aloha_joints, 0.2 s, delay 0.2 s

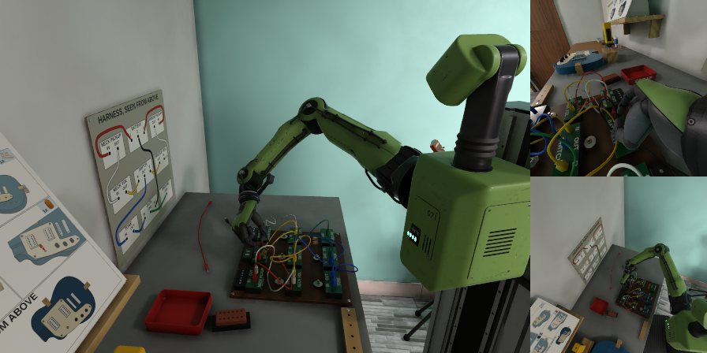R joints -42 113 96 51 111, 398 -312 855, -36 51 -78, 79 61 4, 0, tips 17 35 106, 20 54 109, 7 45 62, -10 43 56. Torso joints 563. Base. Camera 546 500 1412, -19 -91 -38, -98 21 -2
[-0.729, 1.965, 1.670, 0.897, 1.936, 0.00, 0.017, 0.035, 0.106, 0.020, 0.054, 0.109, 0.007, 0.045, 0.062, -0.010, 0.043, 0.056, 0.563, 0.000, 0.000, 0.000]

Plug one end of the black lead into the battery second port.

[-0.736, 1.938, 1.682, 0.854, 1.943, 0.00, 0.019, 0.046, 0.101, 0.021, 0.044, 0.102, 0.007, 0.045, 0.062, -0.010, 0.044, 0.055, 0.563, 0.000, 0.000, 0.000]
